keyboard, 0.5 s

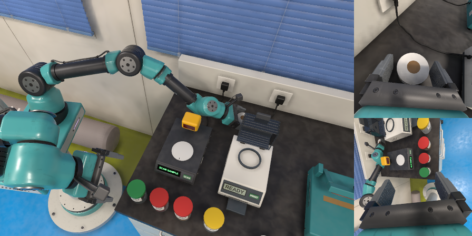R -179 568 241, 55 80 24, -22 42 -88, 94. L 287 896 656, 89 46 -3, -3 0 -100, 84. Camera 932, -2 80 60, 100 2 0

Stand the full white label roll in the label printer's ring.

L> x29
